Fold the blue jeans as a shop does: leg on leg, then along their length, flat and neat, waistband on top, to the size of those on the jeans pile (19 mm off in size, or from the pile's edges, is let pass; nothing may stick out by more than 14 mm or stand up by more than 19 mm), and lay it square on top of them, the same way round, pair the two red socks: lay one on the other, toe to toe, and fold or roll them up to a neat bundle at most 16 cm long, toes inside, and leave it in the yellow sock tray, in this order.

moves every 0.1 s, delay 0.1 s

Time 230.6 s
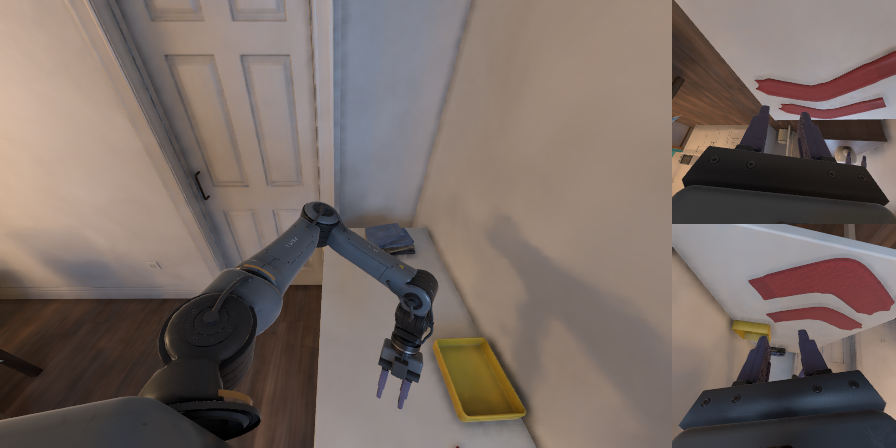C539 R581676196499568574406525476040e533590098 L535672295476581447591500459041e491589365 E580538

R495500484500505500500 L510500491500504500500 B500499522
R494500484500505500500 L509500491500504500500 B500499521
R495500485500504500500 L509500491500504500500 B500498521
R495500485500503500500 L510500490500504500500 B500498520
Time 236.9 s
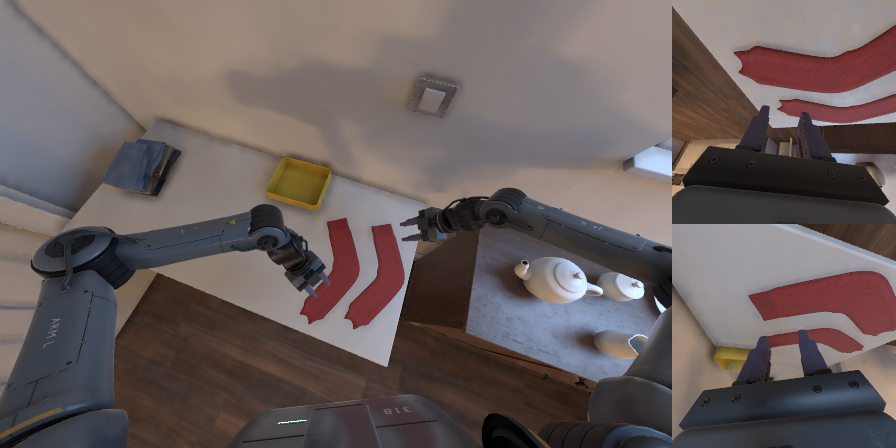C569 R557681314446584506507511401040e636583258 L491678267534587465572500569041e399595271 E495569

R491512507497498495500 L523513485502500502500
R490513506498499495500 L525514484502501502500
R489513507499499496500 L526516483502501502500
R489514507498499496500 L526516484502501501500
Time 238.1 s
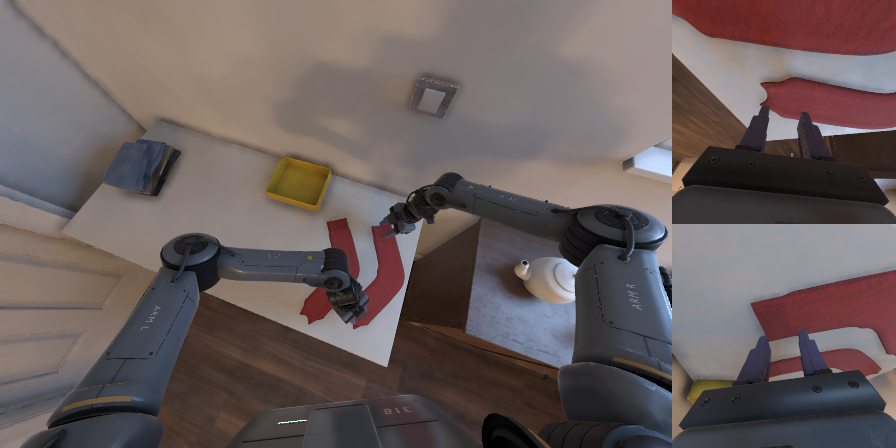C569 R545699322463593495514500401040e614591280 L520699249526593472574500568041e431613274 E495569

R499511501 L503511498
R499509501 L502508499
R500507501 L501507499
R500505500 L500506500
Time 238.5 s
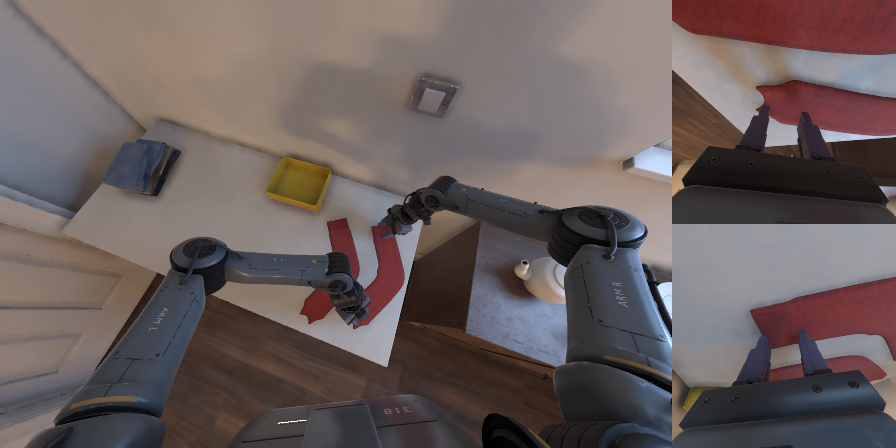C569 R545704322463593495514500401040e611594281 L521703248525593473574500567041e434615273 E495569

R500505500 L500505500
R500505500 L500504500
R500504500 L500504500
R500503500 L500503500
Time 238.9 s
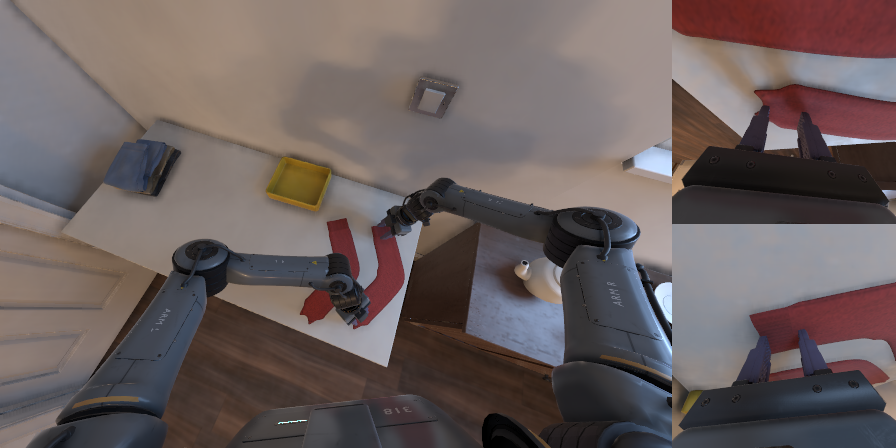C569 R545706322463593495514500401040e610595281 L521706248526593473574500567041e434616272 E495569

R499502500 L500502500
L500502500500500500497
R500501500 L500501500500500500496
L499500500500500500509
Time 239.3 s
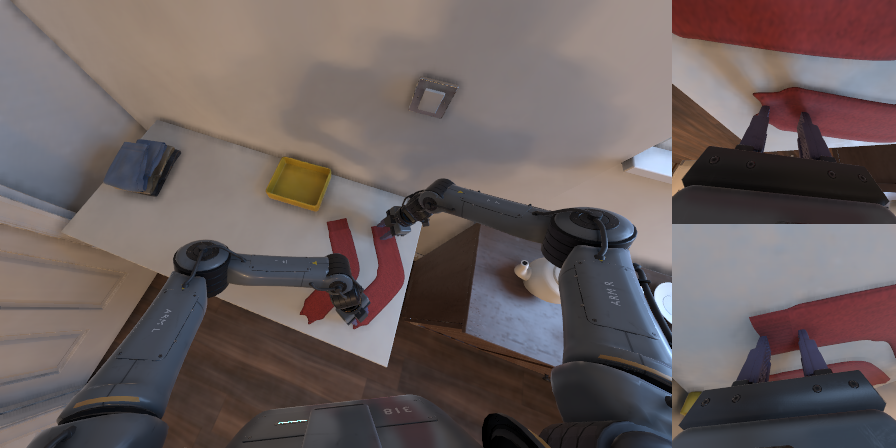C569 R545706322463593495514500401040e609596281 L521707248525593473574500567041e434617272 E495569

hold
hold
hold
hold
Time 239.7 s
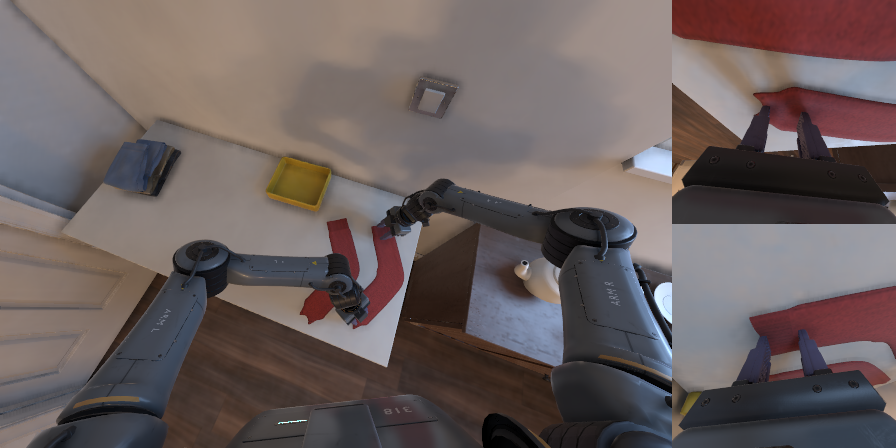C569 R545707323463593495514500401040e609596281 L521707248526593473574500567040e434617272 E495569

hold
R500501500 L500501500
R500502500500500500493 L501502500500500500494
R500502498
R501502497500500500490 L502501501500500500490
R501502496500500500490 L503502502
R501502495499500500490 L503502502500500500490
R500502495499500500491 L502501502500500500492
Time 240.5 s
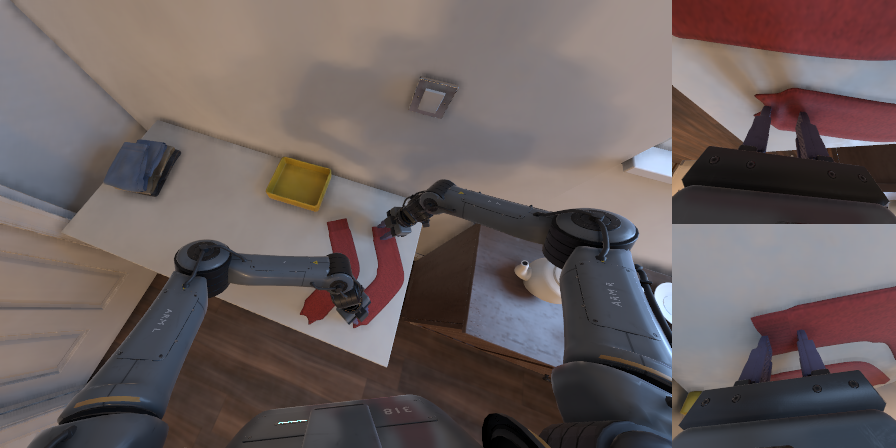C569 R545707322463593495514501401031e610596280 L522707248526593473574500567030e435617272 E495569

R500502495500499499490 L502502502500500500490
R500502495500499499490 L502502501500500500494
R501502495 L503501502500500500490
R501502495500500500490 L503501502
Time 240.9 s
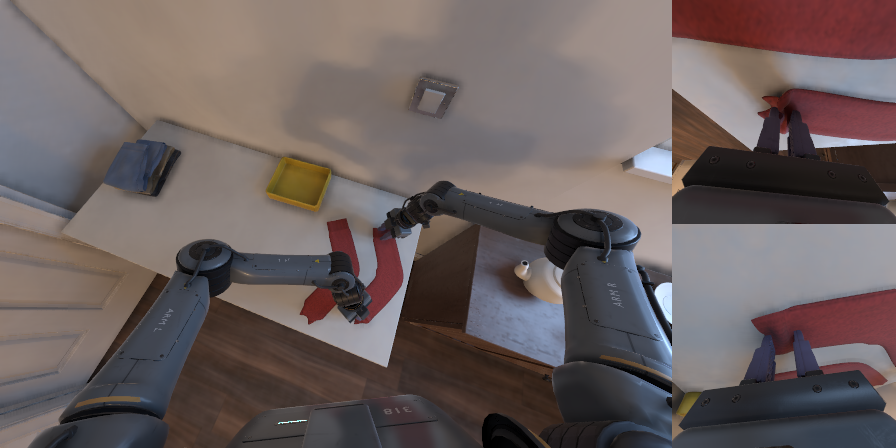C569 R545707321463593495515500401022e611596280 L523707249526593472574500567016e436617272 E495569

R501502495500500500490 L502502502500500500497
R501502495499500500490 L502502501
R500502495 L502502501500500501503
hold
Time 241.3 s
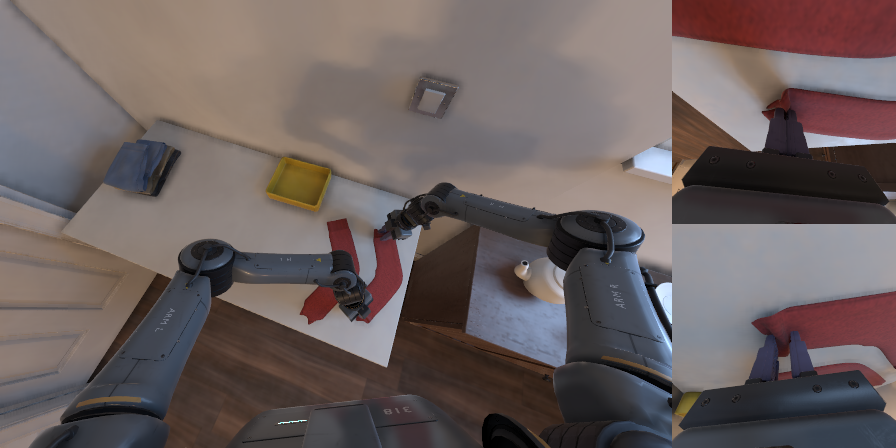C569 R545707319463593495515500401021e612596279 L524707250526593472574500567005e437616272 E495569

hold
hold
R501502498500500500494 L500502500500500500495
R501502498500500500495
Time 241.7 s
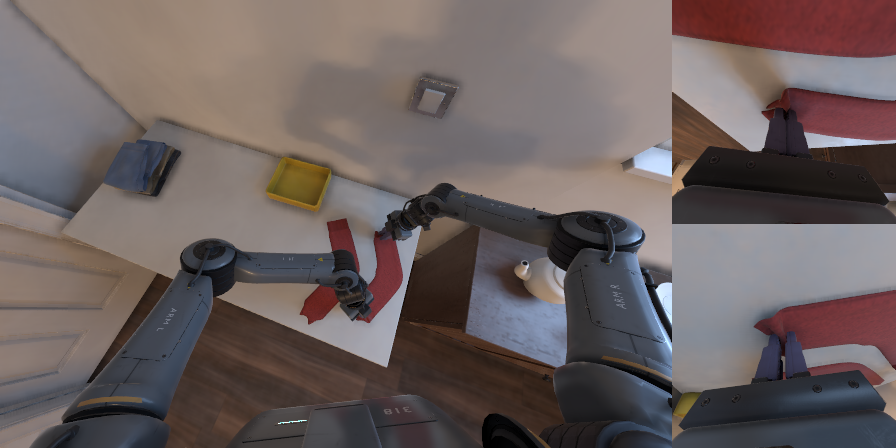C569 R545707319463593495515500401011e612596279 L524707250525593472574500567005e438616273 E495569

R500502499
hold
hold
hold
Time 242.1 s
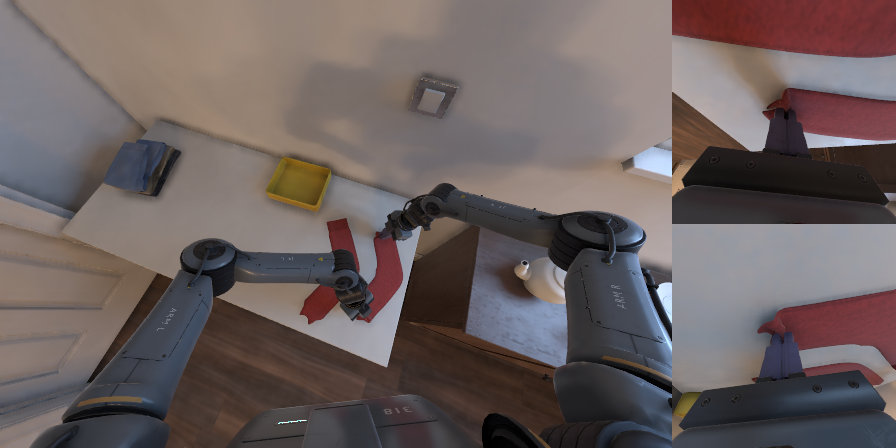C569 R545707319463593495515500401004e612596279 L524707251525593472574500567003e438616273 E495569

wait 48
R500501499 L500501499
R500499499 L500499499
R500496499 L500496500
R499493500 L499493500
R498490501 L498490501
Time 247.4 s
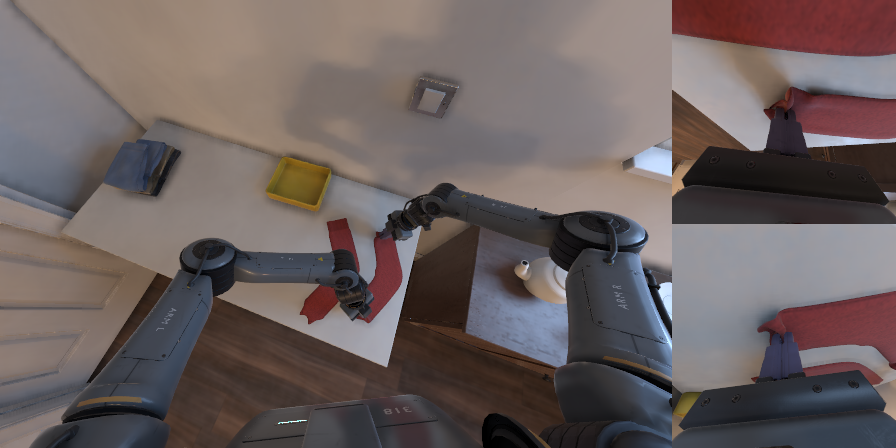C569 R546706318463593494515500401004e613595279 L524706250525593472574500567003e437616273 E495569

R498488501 L498488501
R499487501 L498487500
R499487500e503491501 L499487500
R498490500e501492502 L500490500
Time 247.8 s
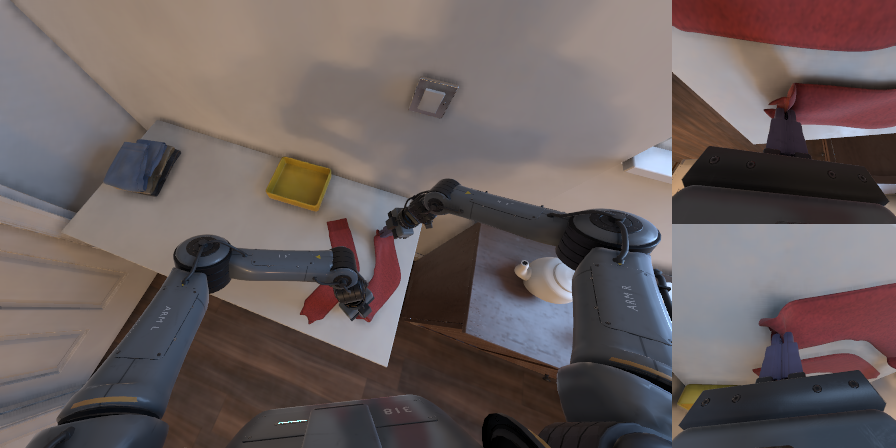C569 R545701319463593495515500401004e614593279 L523701251525593472574500567003e436614274 E495569

R499496500
hold
L500500500
L500500500
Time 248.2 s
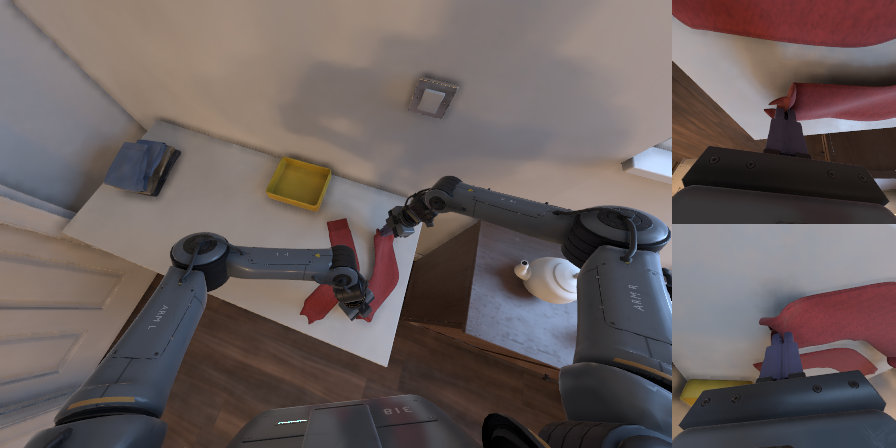C569 R545698319463593495515500401004e614591279 L523698251525593472574500567003e435613275 E495569

hold
hold
R496495501 L496495500
R492490502 L492490501
R490488502 L490489503
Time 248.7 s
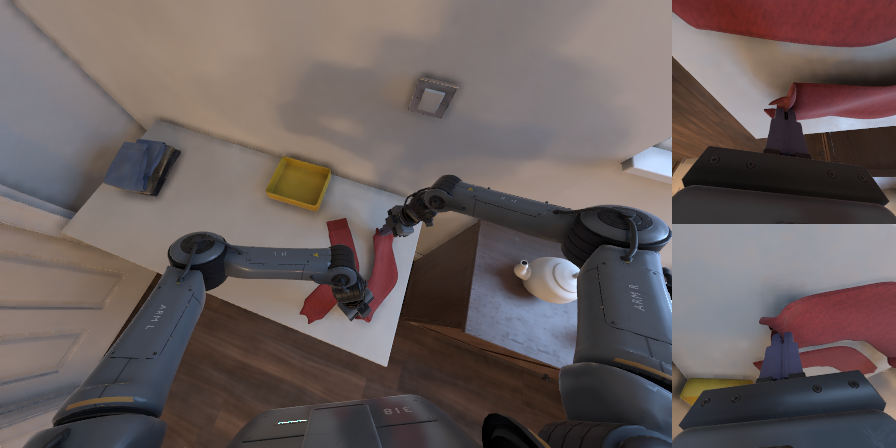C569 R543697319463593495515500401004e614591279 L522697251525593472574500567003e434612275 E495569

R490489501 L491489502
R489491501 L491490501
R488492502 L490492501
R488493502 L489494501
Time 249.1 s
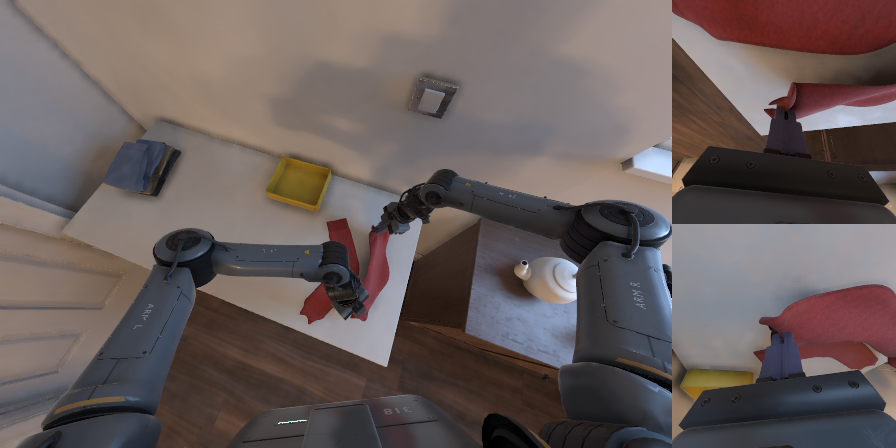C569 R539692320463593495515500401004e613589281 L518692252525593472574500567003e430610276 E495569

R488494502 L488495501
R486496501 L488496501
R485497501500499500500 L487497501500499500500
R484498502500498500500 L486497501500498500500
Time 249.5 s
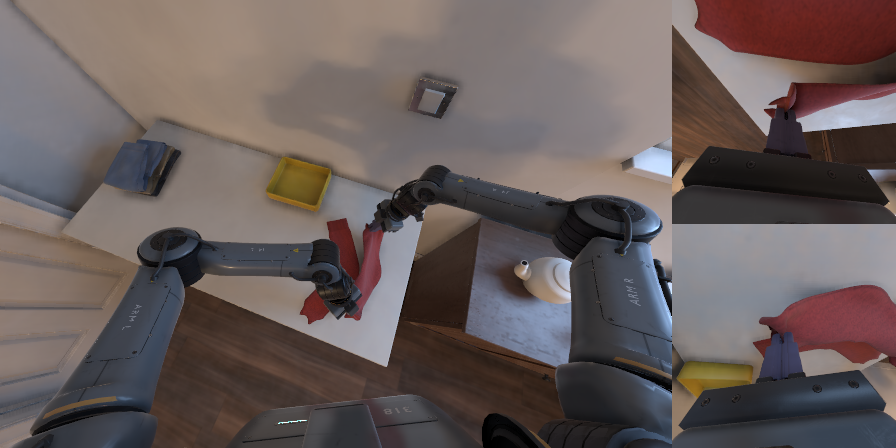C569 R533690320463593495515500401004e610589283 L512690252525593472574500568003e425608275 E495569

R483498502500498500500 L486498501500498500500
R482498502 L485498501500498500500
R481498501500499500500 L485498500
R481498501500498500500 L485499500500499500500
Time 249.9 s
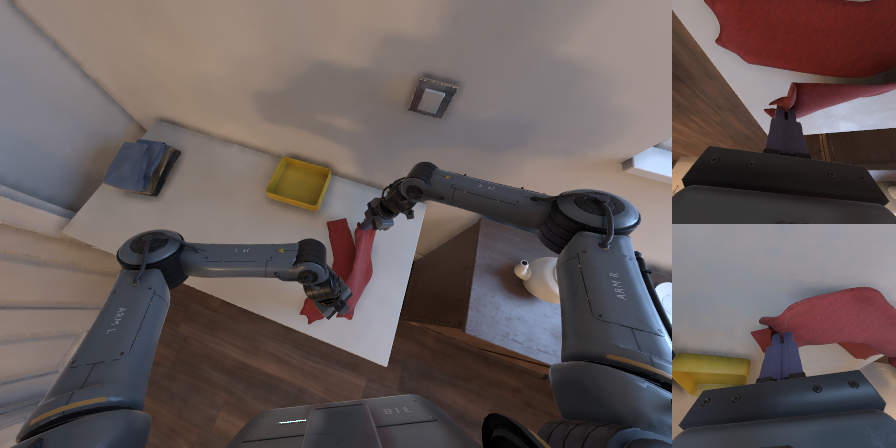C569 R525689321463593494517500402004e605590286 L506689252526593473571500570003e417607274 E495569

R483499501500498500500 L486499500500498500500
R484499501500498500500e486499507 L487499501
R485500501e486498507 L487500501499498500500
R486501502 L488501501
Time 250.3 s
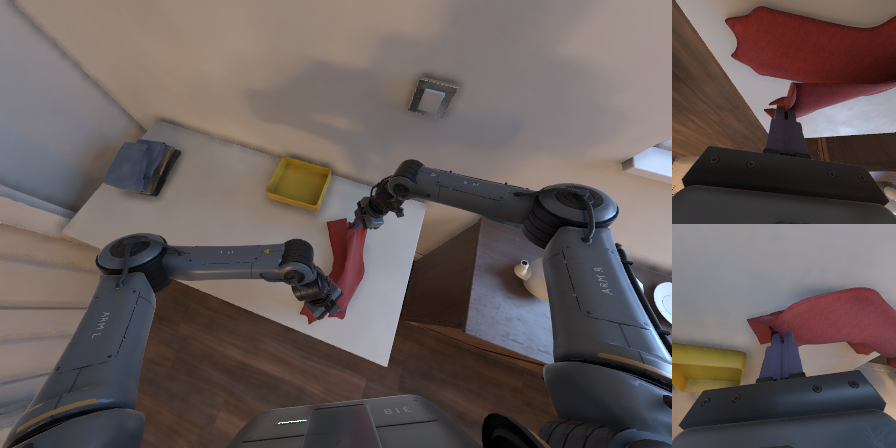C569 R517688321463593492521500402004e598590289 L500688253527593474570500571003e411606272 E495569

R487502502 L489502501500500500500
R489503502 L489504501
R489505502 L489505501
R489507501 L489507501
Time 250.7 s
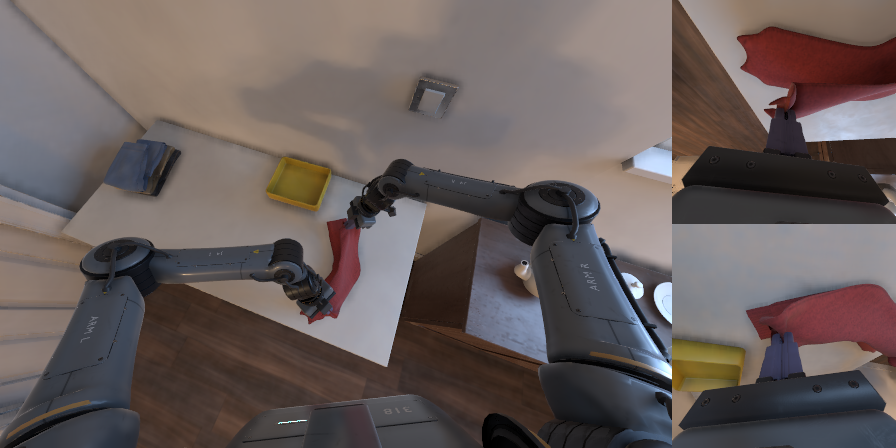C569 R512689322463593492520500402004e593591291 L494689253527593474569500572003e406605270 E495569

R489508501 L490509501e492498497
R491509502 L491510501
R492509502 L492508502
R495506501 L495505501
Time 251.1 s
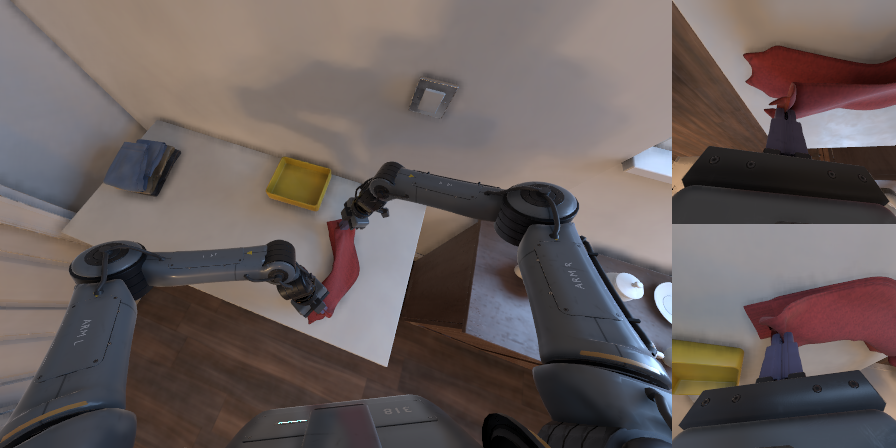C569 R507693323463593492520500402004e588593292 L490693254527593474570500572003e402605268 E495569

L498502500
hold
hold
hold
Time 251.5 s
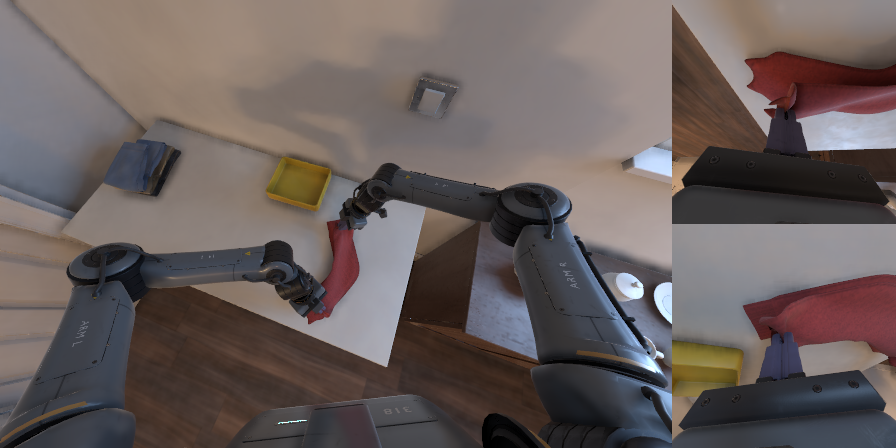C569 R506694323463593492520500402004e586594292 L489694254527593474570500572003e401605267 E495569

hold
R499504500 L499504501
R498509500 L497509501
R497511499 L497511500
R497510500 L497510500
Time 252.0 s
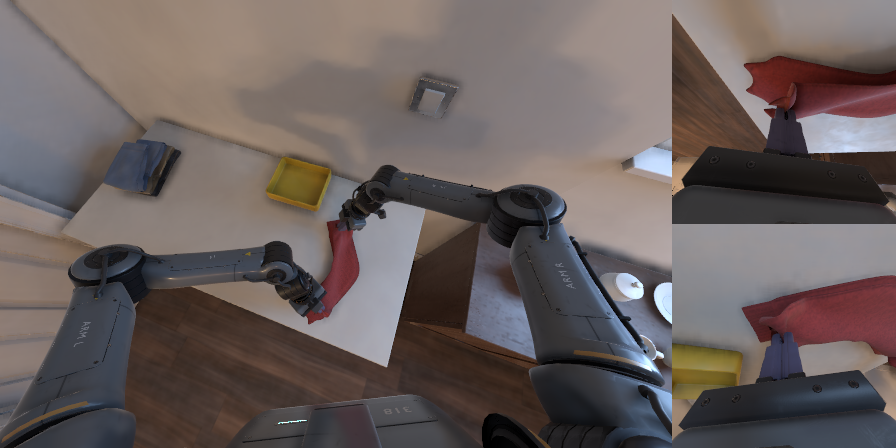C569 R506697323463593492520500402004e585596292 L488697254527593474570500572003e401606266 E495569

R497509501 L498509500
R498509501 L498509500
R498509500 L498509500
R498508500 L498508500
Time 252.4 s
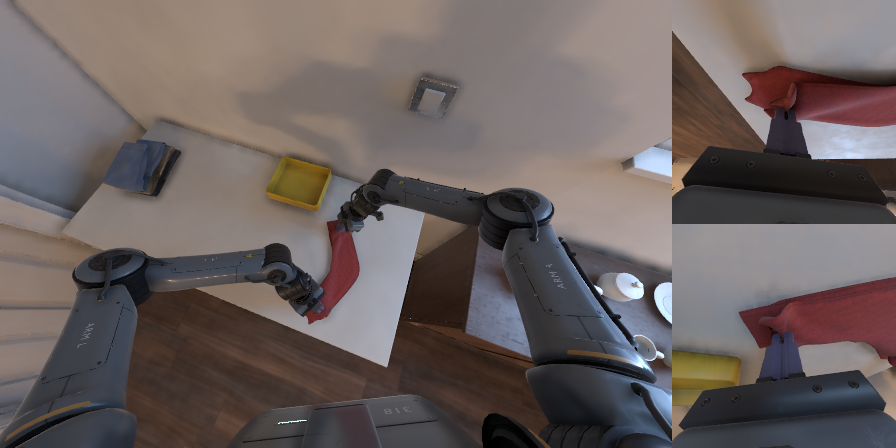C569 R505701323463593492520500402004e583598291 L487701254527593474570500572003e401608265 E495569

R498507500 L498508501
R499507501 L498508501
R499507501 L499507500
R499507500500500500506 L499506500500500500510
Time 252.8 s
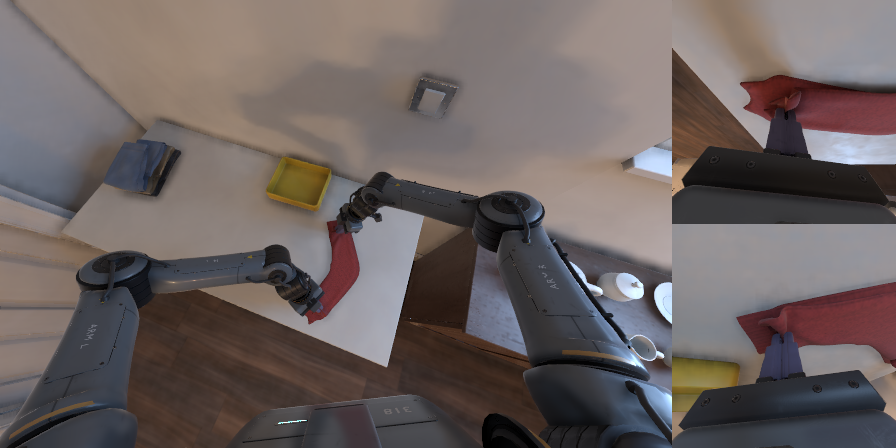C569 R504704324463593492520500402004e581600291 L487704254527593474570500572003e401609264 E495569

R499504501 L499503500500500500507
R499501502500499500514 L499501499500500500515
R499500503 L498500498
R499500504500500500522 L497500497500500500519
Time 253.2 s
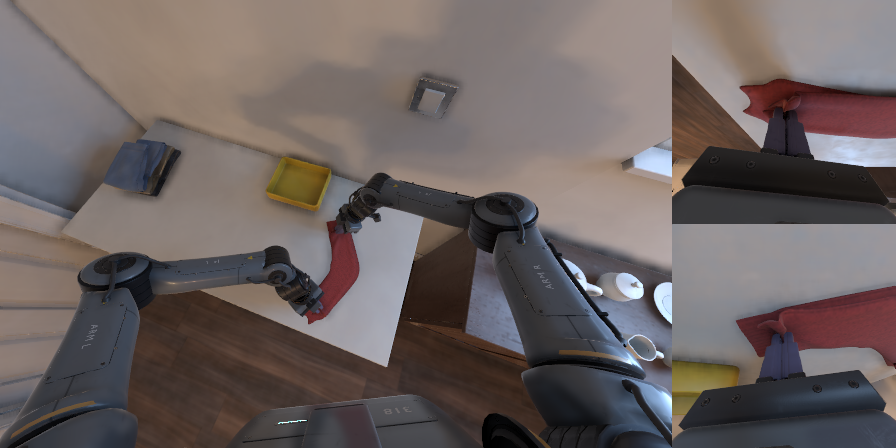C569 R503706324463593492521500402009e579601291 L486706254527593474570500572013e401610264 E495569

R499500505 L497500497
R499500505500500500508 L497500497500500500515
R499500504 L497500497
R499500504500500500508 L497500497500500500508
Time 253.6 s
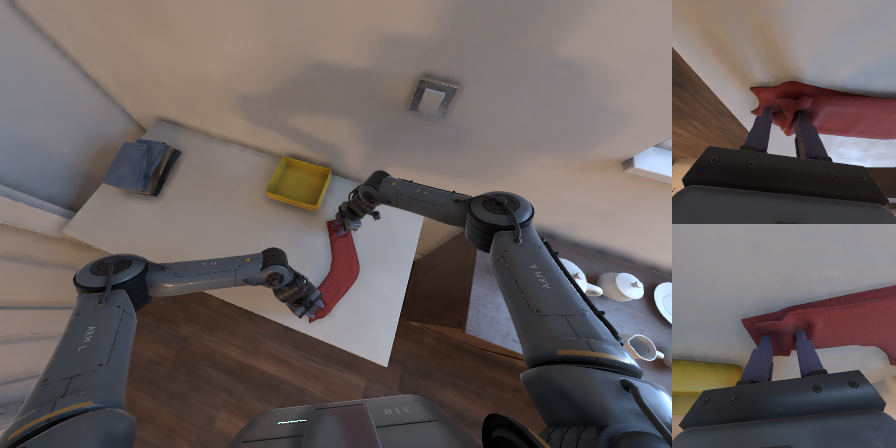C569 R503706326463593492521500402034e577601291 L485706253527593474570500572034e400610263 E495569

R499500504 L497500497
R499500504500500500504 L497500497500500500504
R500500504 L497500497
R500500503
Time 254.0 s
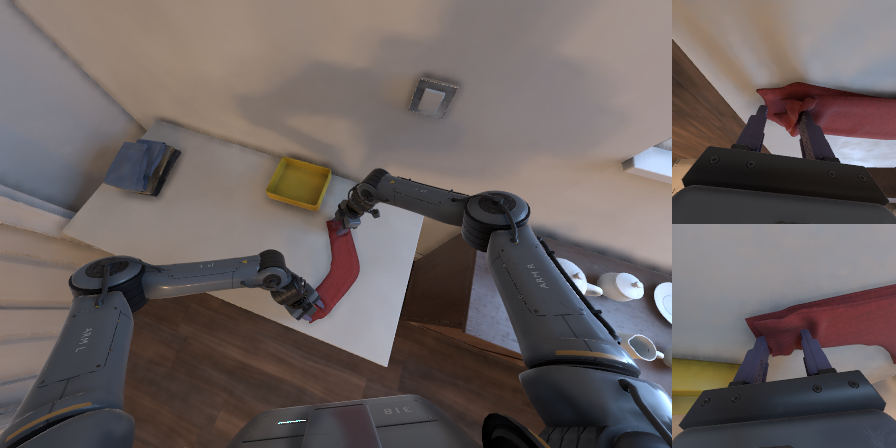C569 R503706328463593492521500402046e576601291 L483706251527593474570500572047e398610262 E495569

hold
hold
L500500499
hold
hold
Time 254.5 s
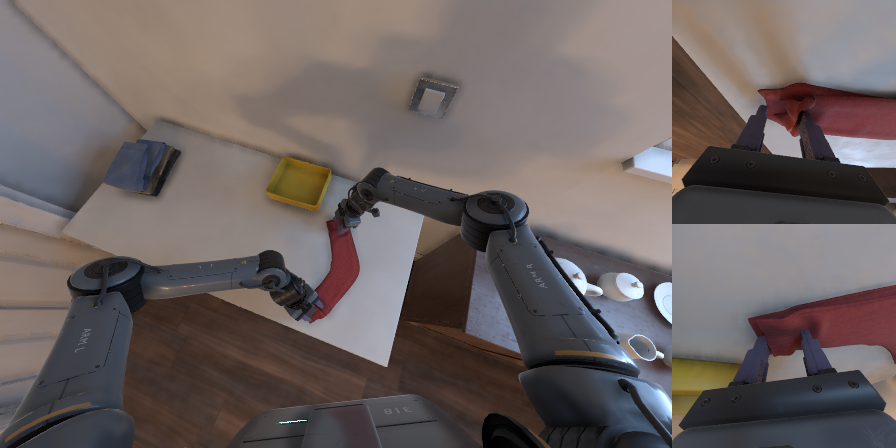C569 R503706328463593492521500402046e575601292 L483706251527593474570500572047e398610262 E495569

hold
R500495500 L499497500
R500490500 L499493501
R501487501 L499491501
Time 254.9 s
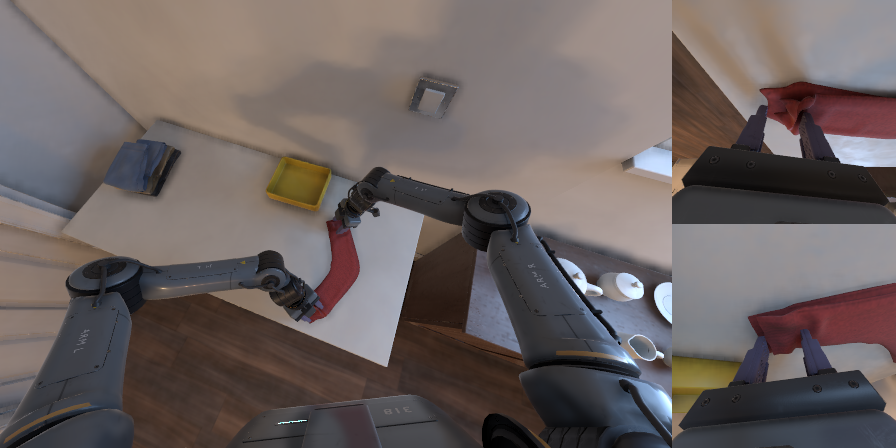C569 R503704328463593492521500402046e575600292 L483705251527593474570500572047e397609262 E495569

R502487501 L499492501
R503487501 L499492501
R503486500e507489503 L499492500
R505486501
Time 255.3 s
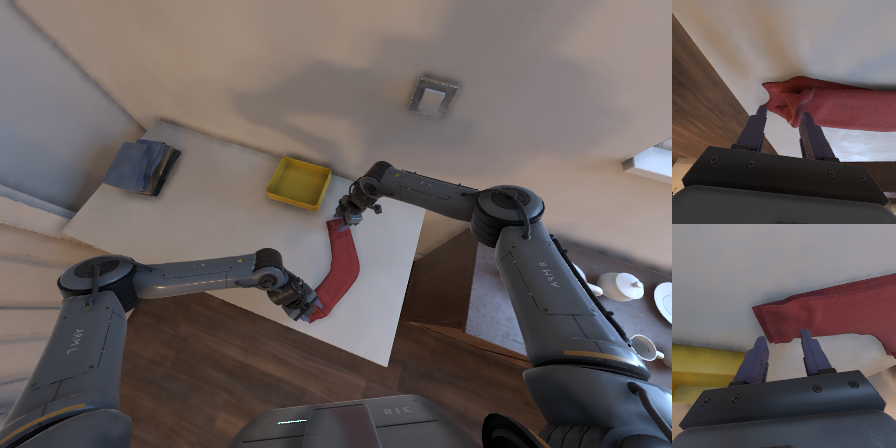C569 R504698329463593492521500402046e579597292 L482701251527593474570500572047e396608262 E495569

R507485503 L500499500
R510485503
R513485504
R516484505
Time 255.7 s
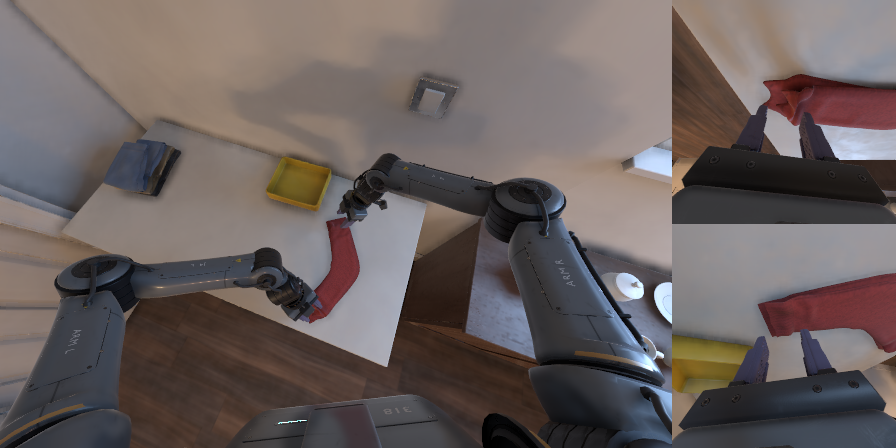C569 R507691330463593492521500402046e583593293 L482700251527593474570500572047e396607262 E495569

R519484506
R522483508
R523483508
R525482509
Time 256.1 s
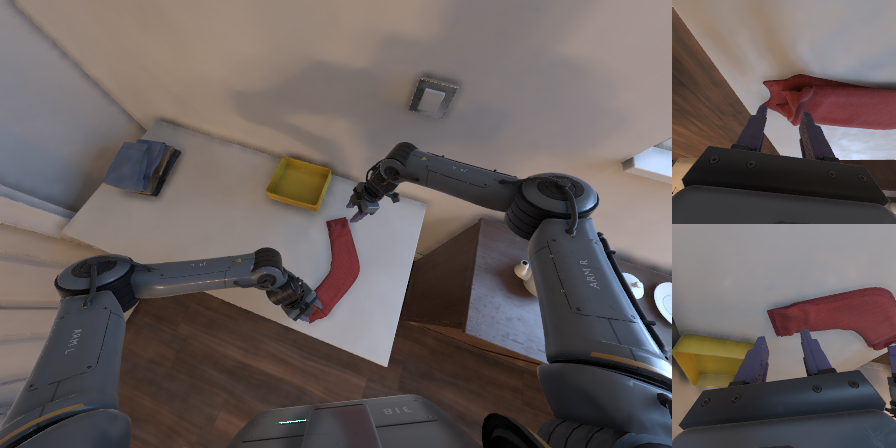C569 R516684333463593492521500402046e590588293 L482700251527593474570500572047e396607262 E495569

R525484508
R516490505
hold
hold
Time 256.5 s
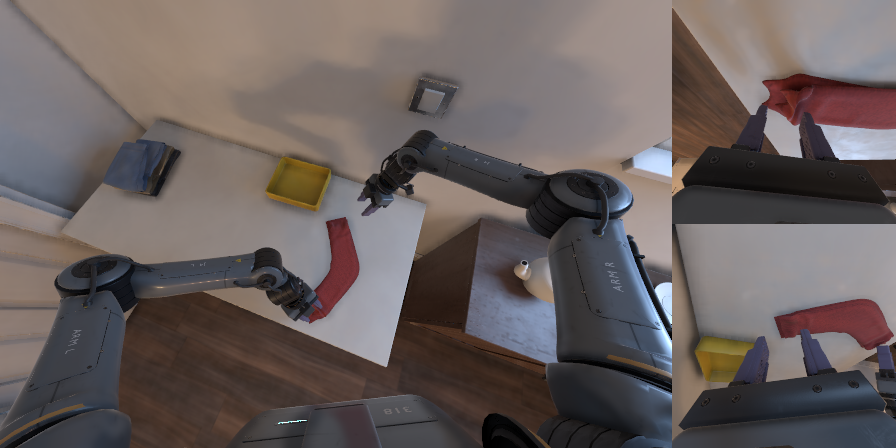C569 R525678336463593492521500402046e596584291 L482700251527593474570500572047e396607262 E495569

R500501500
hold
hold
R504499493 L501504501501499499500
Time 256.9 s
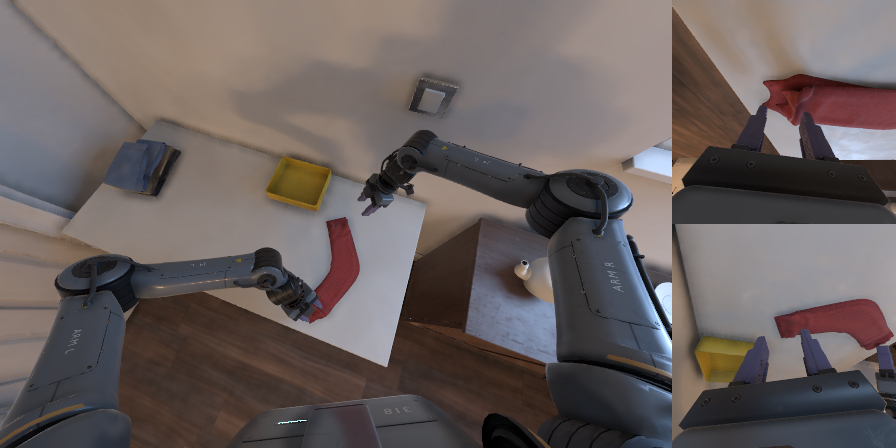C569 R525678336463593492521500402046e596584291 L482700251527593474570500572047e396607262 E495569

R509498486500500501500 L502508501502498498500
R511499483e520496491 L502509500503498498500
R511499483500500501500 L501508500503499498500
R510498484 L500506501
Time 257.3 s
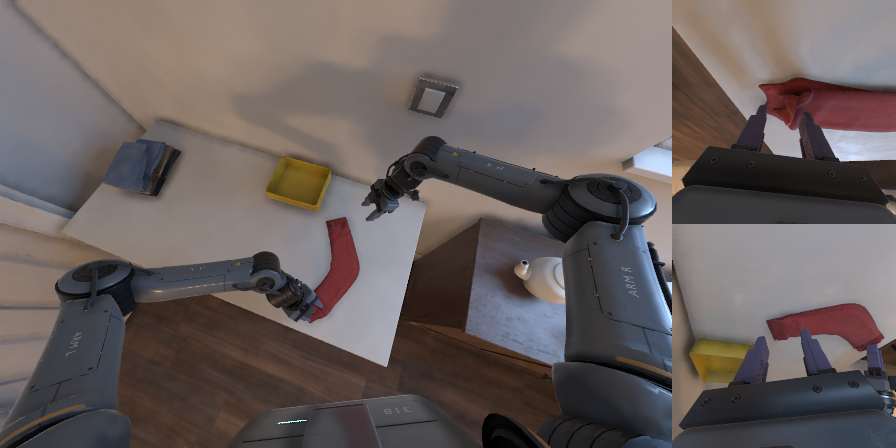C569 R528678330463592492521500402046e602583289 L483703251530593477568496573047e395609260 E495569

R510498484499500502500 L501505501
R510498484 L501505500500500499500
R510498484500500501500 L501504499
R510498484500500501500 L500503500
